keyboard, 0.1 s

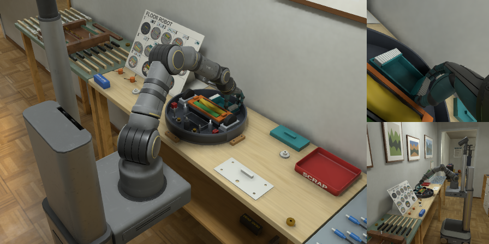R 204 865 1304, -2 100 2, 77 0 64, 52, tips 12 7 104, 18 71 105, 3 72 105. Base. Camera 922, 0 59 81, 100 -1 0

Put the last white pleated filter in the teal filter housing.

> d12 r5 s9 z4
